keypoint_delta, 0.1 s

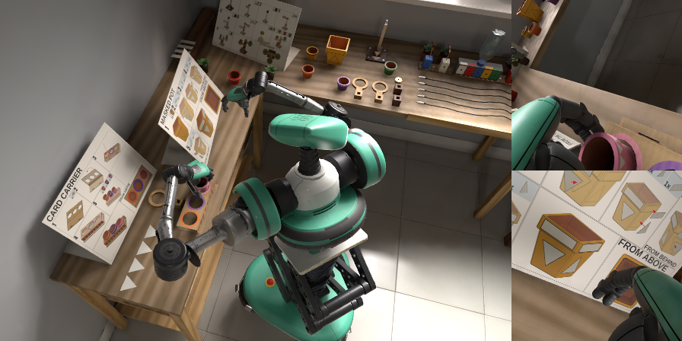R -86 1276 1155, 2 100 2, -92 1 39, 79, tips 15 0 125, 24 94 125, 7 94 125, -10 40 66, -21 40 59. L -216 1329 836, -13 98 14, -73 0 -68, 53, tips 16 -13 125, 24 -80 125, 6 -81 125, -10 -43 56, -22 -42 51. Base. Camera 2153, 0 83 56, 100 0 0

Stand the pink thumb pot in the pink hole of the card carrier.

R500500500t500500499i500500500m500500500l500500500 L501513500510501510489501490t501485499i499508499m500507499r500501500l501501501 B500500500
